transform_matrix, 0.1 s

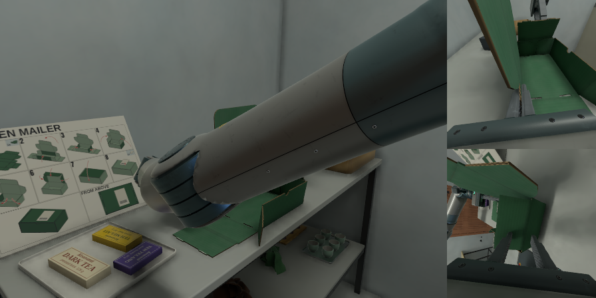R 603 -274 870, 1 70 -71, 1 -71 -70, 51. L 718 -41 796, -4 -85 -53, -100 2 5, 3. Base. Camera 160 586 1161, 63 -74 -24, -76 -65 1
right matrix: 1.000 0.014 0.013 0.603 0.001 -0.711 0.703 -0.274 0.020 -0.703 -0.711 0.870; gripper: 0.051
left matrix: 0.028 -0.999 -0.040 0.718 -0.530 0.019 -0.847 -0.041 0.847 0.045 -0.529 0.796; gripper: 0.003
base: 0.000 0.000 0.000

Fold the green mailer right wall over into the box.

right matrix: 1.000 0.013 0.018 0.609 0.000 -0.805 0.593 -0.252 0.022 -0.593 -0.805 0.854; gripper: 0.063
left matrix: 0.027 -0.999 -0.023 0.724 -0.539 0.005 -0.842 -0.042 0.842 0.035 -0.538 0.794; gripper: 0.000
